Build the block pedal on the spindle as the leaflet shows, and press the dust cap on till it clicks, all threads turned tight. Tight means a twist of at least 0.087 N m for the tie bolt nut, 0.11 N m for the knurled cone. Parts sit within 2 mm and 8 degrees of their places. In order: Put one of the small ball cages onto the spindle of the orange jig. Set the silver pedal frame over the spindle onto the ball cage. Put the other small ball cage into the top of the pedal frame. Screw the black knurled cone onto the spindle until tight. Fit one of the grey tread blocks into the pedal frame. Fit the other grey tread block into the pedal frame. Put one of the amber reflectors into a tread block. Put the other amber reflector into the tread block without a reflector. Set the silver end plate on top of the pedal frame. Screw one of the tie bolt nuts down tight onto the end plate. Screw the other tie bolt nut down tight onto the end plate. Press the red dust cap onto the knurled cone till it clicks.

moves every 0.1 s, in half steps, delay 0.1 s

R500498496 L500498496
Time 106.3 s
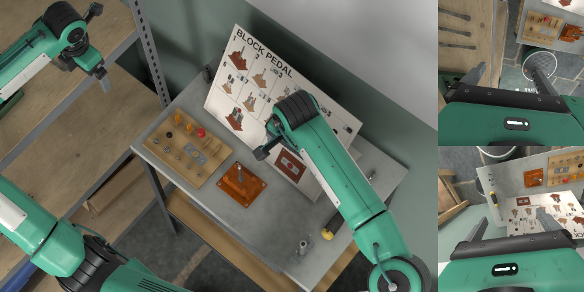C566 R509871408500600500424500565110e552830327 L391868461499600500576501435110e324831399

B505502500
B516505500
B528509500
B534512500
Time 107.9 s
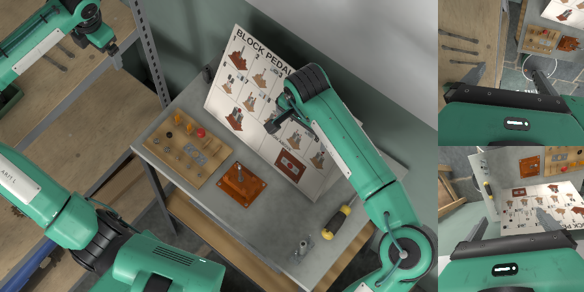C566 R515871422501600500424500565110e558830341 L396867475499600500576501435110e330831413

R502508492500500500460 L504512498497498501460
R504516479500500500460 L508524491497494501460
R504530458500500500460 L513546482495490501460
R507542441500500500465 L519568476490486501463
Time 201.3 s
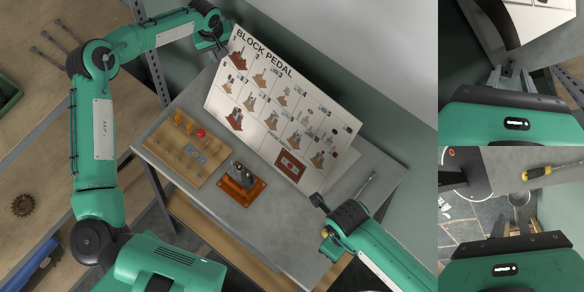C566 R534913366500600500565500576029e587841292 L465949519519598499405518476032e395854460

hold
hold
hold
hold
L499486497
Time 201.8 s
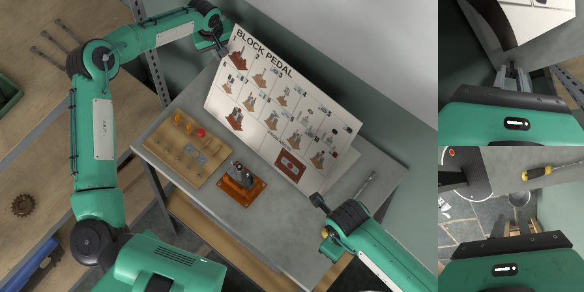C566 R534913366500600500565500576029e587841292 L465949519519598499405518476024e395854460

L494472494502500501500
L473456486502500508500
L451444477503500518500
L435436465503498525500
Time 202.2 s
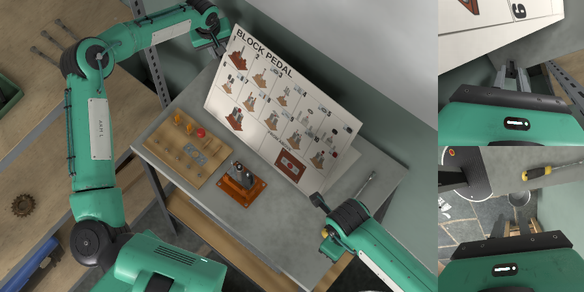C566 R534913366500600500565500576029e587841292 L461943518515599501404514476023e393851459

L427436454504494528500
L436438440503486523500e471432464
L451442426501478514500e468434460
L465446415500470507500e461442460
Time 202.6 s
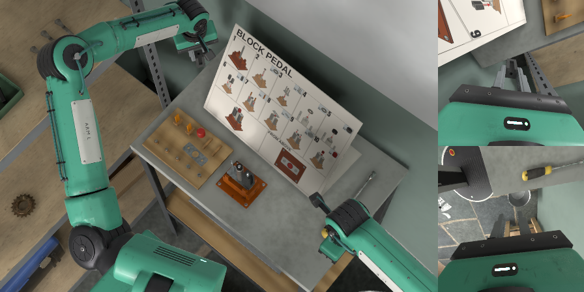C566 R534913366500600500565500576029e587841291 L447930507498600504405499469023e385836452

L473450409501464503500e445464464
L481452404500456500500e445470464
L487454406501446498500e464462459
L498460407501428498500e478462463
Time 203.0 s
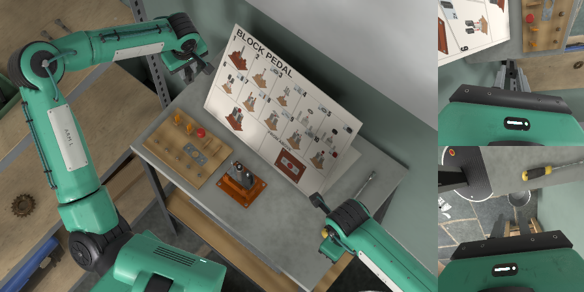C566 R534913366500600500565500576029e587841292 L442919488496600505419499442023e373826443

L508466409502412497500e484474472
L519476418502404497500e493482484
L525484428502400497500e500494496
L527490439502400497500e506504506
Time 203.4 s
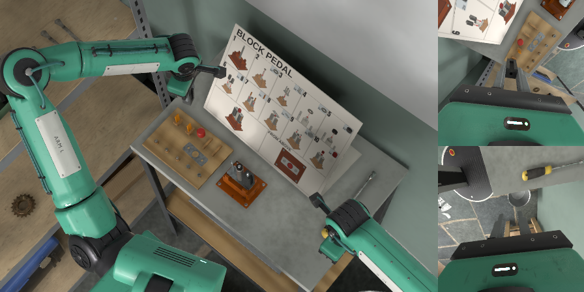C566 R534913366500600500565500576029e587841292 L444913469496600505472503404023e368820436

L529492445503400495500e509504508
L531494449503400495500e519498507
L531496449503400495500e522502511
L533496450503400495500e518510516
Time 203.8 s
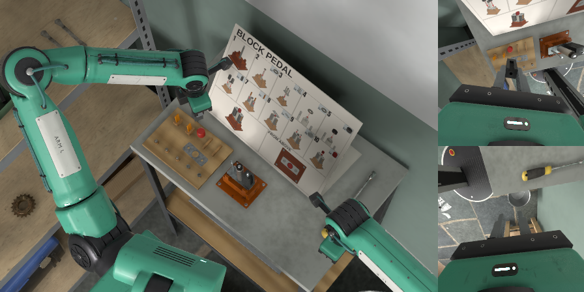C566 R534913366500600500565500576029e587841292 L451912458495600505546506411023e370819436

L532496451503400495500e523510516
L532498451503400495500e526508516
L532496451503400495500e527510517
L530496450502400497500e525514520
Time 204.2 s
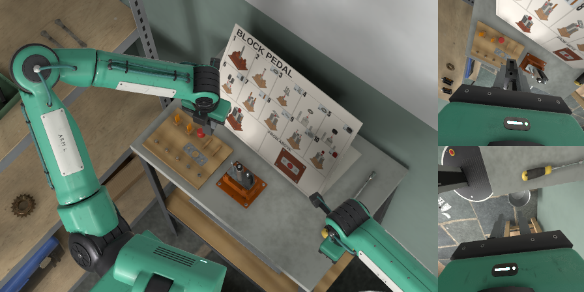C566 R534913366500600500565500576029e587841292 L458912448495600505595506468023e374820439

L530496450503400495500e527518521
L532498451503402495500e531512519
L530498455502408497500e534514518
L524496461502420497500e529510513
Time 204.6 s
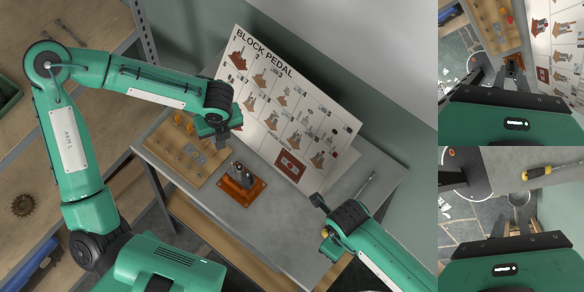C566 R534913366500600500565500576029e587841292 L465912437495600504591503541023e380823442

L519496469502436497500e527494502
L513496478502454497500e524486496
L507498485501472498500
hold
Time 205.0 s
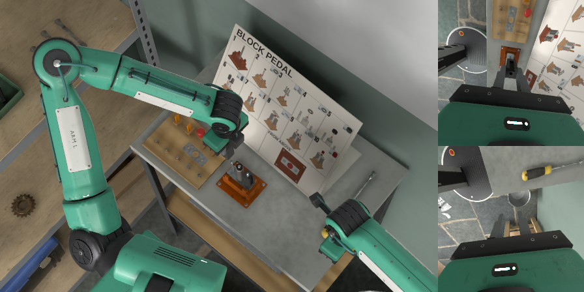C566 R534913366500600500565500576029e587841292 L469911432496600504565500576023e386822443

L499498497
L499498497500500500500
hold
hold
L498498499
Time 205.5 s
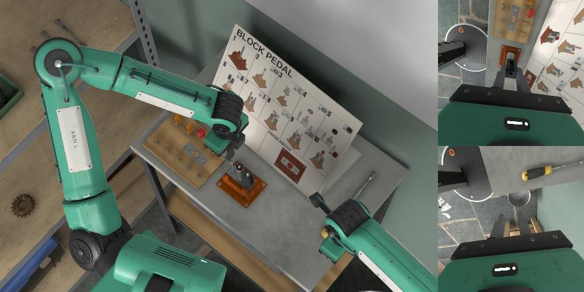C566 R534913366500600500565500576029e587841292 L469911431495600504563500578023e387821443

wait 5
L498500499
hold
hold
hold
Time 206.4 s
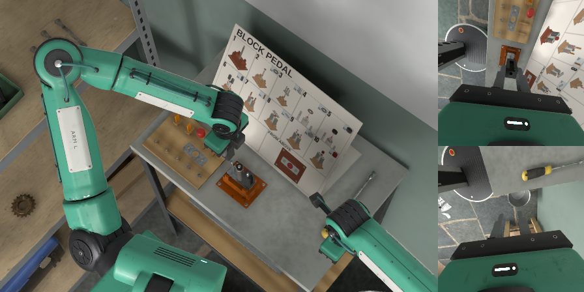C566 R534913366500600500565500576029e587841292 L469912431495600504563500578023e386821443

L502506497
L504512493
L507514492
L506512494
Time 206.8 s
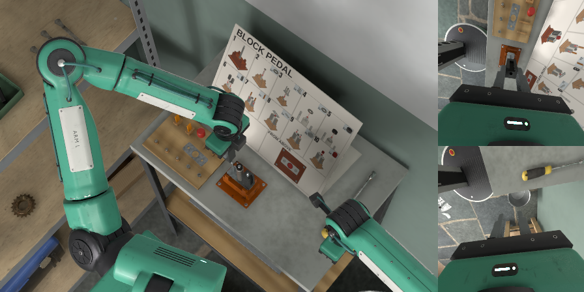C566 R534913366500600500565500576029e587841292 L470913431495600504563500578023e388821443

L502512497
L499512497
L499514497
L498514499
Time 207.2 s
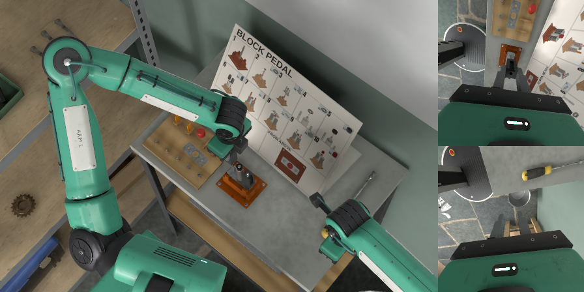C566 R534913366500600500565500576029e587841292 L470917430495600504563500578023e390822444

L498514499
L499512497
hold
L498500499
